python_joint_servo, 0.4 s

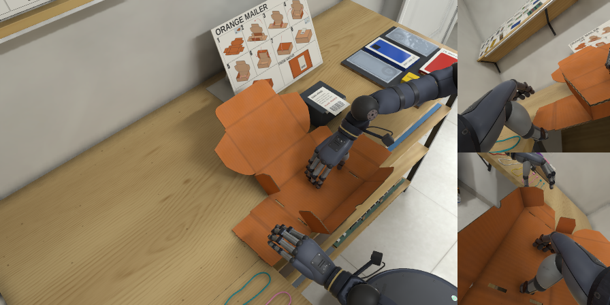R joints 33 31 -58 92 57 -51 -23, 484 -57 866, 2 1 -100, 41 91 2, 84, tips 13 -4 124, 21 96 125, 4 95 125, -13 97 121, -28 98 106. L joints -13 33 -18 99 47 12 -10, 503 225 908, 70 -31 -64, -66 7 -75, 84, tips 15 3 124, 21 -97 126, 4 -96 125, -12 -97 122, -28 -97 106. Torso joints 826. Base. Camera 406 742 1855, 29 -58 -76, -89 -45 0
right.servo_j([0.574, 0.545, -1.006, 1.612, 1.003, -0.899, -0.406])
right.gripper.move(0.084)
right.move_thumb(0.013, -0.004, 0.124)
right.move_index(0.021, 0.096, 0.125)
right.move_middle(0.004, 0.095, 0.125)
right.move_ring(-0.013, 0.097, 0.121)
right.move_little(-0.028, 0.098, 0.106)
left.servo_j([-0.233, 0.582, -0.318, 1.724, 0.813, 0.207, -0.181])
left.gripper.move(0.084)
left.move_thumb(0.015, 0.003, 0.124)
left.move_index(0.021, -0.097, 0.126)
left.move_middle(0.004, -0.096, 0.125)
left.move_ring(-0.012, -0.097, 0.122)
left.move_little(-0.028, -0.097, 0.106)
torso.move(0.826)
base.move(0.000, 0.000, 0.000)

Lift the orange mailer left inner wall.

right.servo_j([0.559, 0.549, -1.006, 1.594, 1.021, -0.871, -0.434])
right.gripper.move(0.082)
right.move_thumb(0.015, -0.001, 0.124)
right.move_middle(0.004, 0.096, 0.125)
right.move_ring(-0.013, 0.097, 0.122)
right.move_little(-0.027, 0.098, 0.106)
left.servo_j([-0.361, 0.341, -0.258, 1.609, 0.692, 0.524, -0.357])
left.move_middle(0.004, -0.097, 0.125)
left.move_ring(-0.012, -0.096, 0.122)
